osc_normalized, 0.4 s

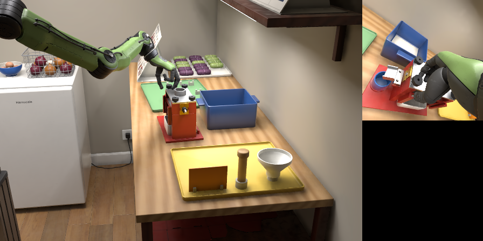R 459 -648 194, -8 -3 -100, -12 -99 4, 35, tips 15 21 124, 24 73 125, 6 69 125, -10 40 66. Base. Camera -1194 -633 763, 91 -4 -40, -5 -100 -1

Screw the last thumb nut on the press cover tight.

[0.105, -0.084, 0.002, 0.013, -0.099, 0.017, 0.29, -0.004, 0.011, 0.001, 0.002, 0.011, 0.000, 0.000, 0.000, 0.000, 0.000, 0.000, 0.000, 0.000, 0.000, 0.000]
